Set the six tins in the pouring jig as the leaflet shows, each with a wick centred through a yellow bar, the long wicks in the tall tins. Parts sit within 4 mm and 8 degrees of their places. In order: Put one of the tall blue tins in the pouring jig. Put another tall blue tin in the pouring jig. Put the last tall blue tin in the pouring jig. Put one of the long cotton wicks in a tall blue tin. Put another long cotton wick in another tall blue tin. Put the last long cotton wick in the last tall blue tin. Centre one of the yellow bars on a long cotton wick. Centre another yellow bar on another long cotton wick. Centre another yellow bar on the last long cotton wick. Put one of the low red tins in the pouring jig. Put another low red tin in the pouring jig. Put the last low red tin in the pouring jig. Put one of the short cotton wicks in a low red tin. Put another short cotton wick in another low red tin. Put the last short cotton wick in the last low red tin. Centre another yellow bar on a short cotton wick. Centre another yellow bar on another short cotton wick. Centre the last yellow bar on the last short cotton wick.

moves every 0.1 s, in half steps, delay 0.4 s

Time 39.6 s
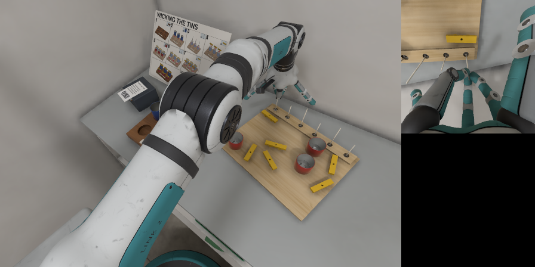C553 R552643390512598518528479594001t500493648i612463629m506507649r495507651l389464631e489558296

R499492496i495502504r502499498l505502504
R495476497i495502504
R483462499498500501500m498497498r501497498l503501503
R453462497l502501502
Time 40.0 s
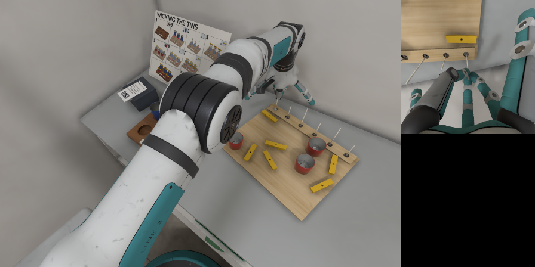C553 R552644390512598518528479594000t500493647i609465633m506507647r495505648l390464632e490558296

R426468497498500501500
R407470498497502503500l501500500
R399476499
R398478500497500503500
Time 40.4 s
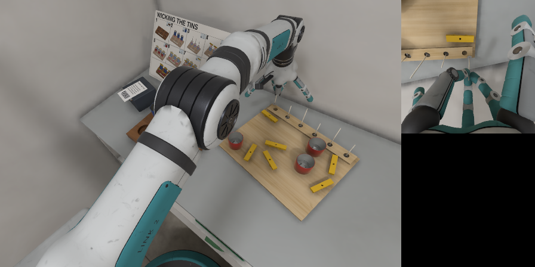C553 R548638390511598517528480594000t500493646i604466636m506507647r495506647l394466635e487552295

R398480497497500503500r502498498l501500500
R398480497497502503500
R397480498495502504500
R398480500
